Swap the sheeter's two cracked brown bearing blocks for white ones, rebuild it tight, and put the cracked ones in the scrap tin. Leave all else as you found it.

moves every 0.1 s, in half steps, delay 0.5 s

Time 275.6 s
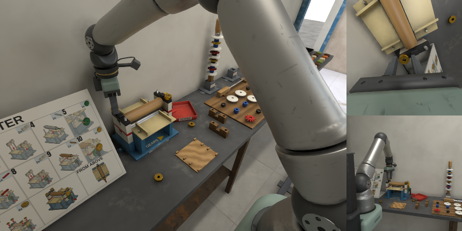C538 R453597386500600500535500406036e520499339

R500500500500412500500
R502500502500398500500
R500500500500394500500e521508525
R500500500500392500500
R500500500500394500500
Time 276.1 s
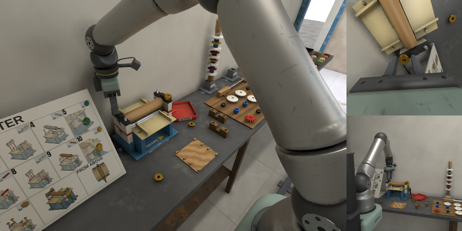C538 R453597386500600500539500408036e520499339

R500500500500392500500
R500500500500392500500e521514527
R500500500500394498500
R500500500500394500500
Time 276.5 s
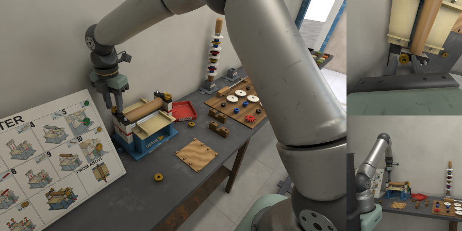C538 R453596386500600500593500464036e524500343

R500500500498392500500
R500502500500392500500e520520529
R498500500500394500500
R502500500500394500500
